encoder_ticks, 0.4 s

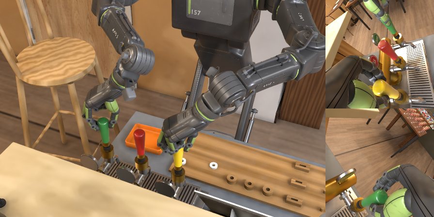R joints 98 4 -102 54 69 -100 111, 628 -107 249, 0 0 -100, 43 -90 0, 22, tips 16 29 124, 24 64 125, 6 66 125, -10 41 58, -21 41 52. L joints 89 27 -83 58 108 -65 -37, 627 112 248, -1 -1 -100, -44 90 0, 22, tips 15 -29 124, 24 -66 125, 6 -65 125, -10 -40 58, -22 -41 53. Torso joints 425. Base. Camera 1284 384 985, -69 -33 -65, -42 91 -2
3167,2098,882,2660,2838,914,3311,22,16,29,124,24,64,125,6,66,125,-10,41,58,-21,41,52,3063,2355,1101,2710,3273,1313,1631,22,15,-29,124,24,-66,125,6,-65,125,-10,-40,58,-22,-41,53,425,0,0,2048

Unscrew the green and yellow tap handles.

3184,2242,890,2890,2778,1089,3099,7,18,56,114,22,51,121,6,53,119,-10,42,56,-21,42,51,3135,2411,966,2915,3035,1447,2214,7,18,-55,114,22,-52,121,5,-53,119,-10,-42,56,-22,-41,51,426,0,0,2048
